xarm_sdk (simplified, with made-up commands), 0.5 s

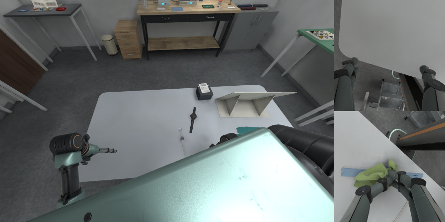R 145 -322 29, -13 32 -94, -38 86 34, 0, tips 0 -1 144, 12 6 145, -12 8 148. L 352 276 184, 0 0 -100, 0 -100 0, 126, tips 0 75 145, 12 -74 147, -12 -74 147. Base. Head -20 57. Camera 116 -24 824, 51 -18 -84, -34 -94 0
right.set_servo_cartesian([145.4, -321.9, 29.4, 159.9, 0.3, -156.4])
right.set_gripper_position(0)
right.move_thumb(0.0, -0.6, 144.3)
right.move_index(11.5, 5.9, 144.9)
right.move_middle(-11.5, 7.7, 147.9)
left.set_servo_cartesian([352.2, 275.9, 183.5, 180.0, 0.1, 0.0])
left.set_gripper_position(850)
left.move_thumb(0.0, 75.1, 145.4)
left.move_index(11.5, -74.1, 146.5)
left.move_middle(-11.5, -74.1, 146.5)
base.move(0.0, 0.0, 0.0)
head.move(-20.0, 57.3)

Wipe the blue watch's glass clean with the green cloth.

right.set_servo_cartesian([145.8, -327.7, 27.3, 160.0, 0.2, -156.5])
right.move_thumb(0.0, 29.8, 121.4)
right.move_index(11.5, -15.7, 132.6)
right.move_middle(-11.5, -22.1, 130.0)
left.set_servo_cartesian([352.4, 275.7, 183.8, 179.9, 0.1, 0.0])
base.move(0.0, -0.1, 0.0)
